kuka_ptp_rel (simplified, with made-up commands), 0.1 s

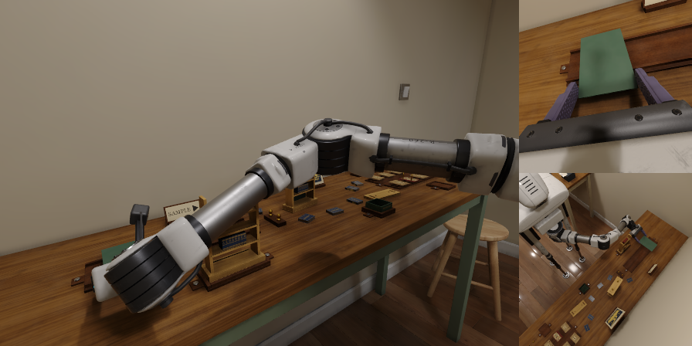R joints -23 97 -109 83 -140 91 111, 713 518 854, 88 2 -47, 2 -100 0, 89. Torso joints 552. Base. Camera 222 537 1142, 82 -52 -25, -54 -84 -4

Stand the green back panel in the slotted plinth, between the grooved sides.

PTP_REL {A1 1.49, A2 0.81, A3 2.77, A4 0.25, A5 3.63, A6 -0.41, A7 -2.50}
GRIP(79.0)
